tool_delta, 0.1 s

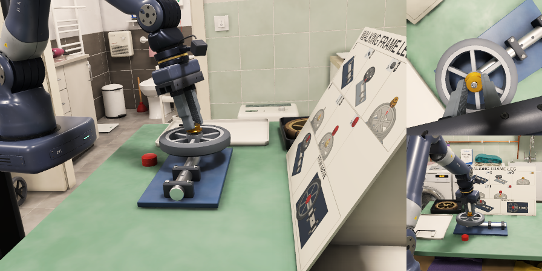R -37 220 790, 23 96 -13, -49 0 -87, 25. Base. Camera 1170, -2 30 95, 100 7 0

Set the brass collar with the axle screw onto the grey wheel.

R498500504500500500475 B500500500
